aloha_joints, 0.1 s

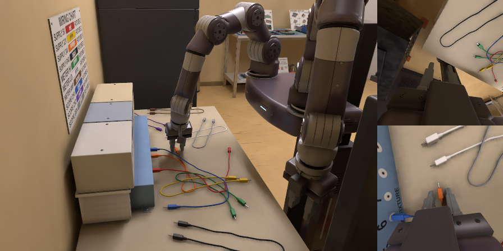R joints -23 40 51 70 -37 29 141, 418 -107 821, 3 -31 -95, -99 -11 0, 30. L joints 61 20 32 106 -1 34 -37, 200 445 956, -10 -18 -98, 41 -90 12, 32. Torso joints 771. Base. Camera 551 933 1415, -15 -89 -43, -99 16 1
[1.068, 0.353, 0.553, 1.846, -0.009, 0.593, -0.645, 0.34, -0.403, 0.691, 0.894, 1.228, -0.644, 0.513, 2.458, 0.32, 0.771, 0.000, 0.000, 0.000]

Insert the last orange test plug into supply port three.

[1.068, 0.354, 0.553, 1.846, -0.009, 0.593, -0.644, 0.34, -0.402, 0.704, 0.897, 1.215, -0.651, 0.507, 2.464, 0.32, 0.771, 0.000, 0.000, 0.000]
